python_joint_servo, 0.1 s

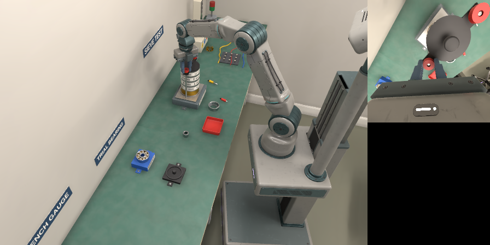R joints 26 27 -17 85 8 69 16, 491 -331 1036, 0 0 -100, -86 -51 0, 26. Torso joints 482. Base. Camera 430 910 1927, 4 -70 -71, -100 -5 -1
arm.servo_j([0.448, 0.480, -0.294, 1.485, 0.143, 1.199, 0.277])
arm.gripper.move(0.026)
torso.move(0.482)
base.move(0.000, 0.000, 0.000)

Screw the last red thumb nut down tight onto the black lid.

arm.servo_j([0.374, 0.492, -0.401, 1.489, 0.198, 1.203, 0.751])
arm.gripper.move(0.000)
